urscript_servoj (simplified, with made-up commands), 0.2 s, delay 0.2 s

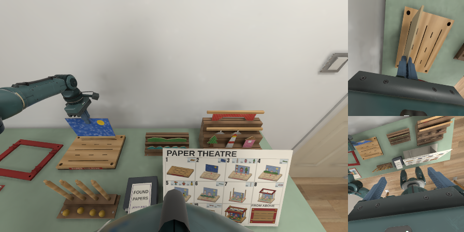R joints 149 -6 -123 40 -25 115 -137, 417 -5 662, 0 0 -100, 0 -100 0, 110. L joints 88 39 -108 40 104 -75 -90, 595 430 175, 0 0 -100, -100 0 0, 2. Torso joints 475. Base. Head 0 41. Camera 114 0 630, 75 0 -66, 0 -100 0
right: servoj([2.6001, -0.1081, -2.1479, 0.6972, -0.4342, 2.0059, -2.3904])
right: rq_move(0)
left: servoj([1.5272, 0.6825, -1.8928, 0.7055, 1.8218, -1.3161, -1.5703])
left: rq_move(250)
set_torso([0.475])
set_base([0.000, 0.000, 0.0000])
set_head([0.0013, 0.7216])

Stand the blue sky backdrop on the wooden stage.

right: servoj([2.5995, -0.1093, -2.1481, 0.6940, -0.4343, 2.0081, -2.3913])
left: servoj([1.5241, 0.6756, -1.9039, 0.6948, 1.8314, -1.3068, -1.5748])
left: rq_move(254)
set_base([0.000, 0.000, 0.0002])
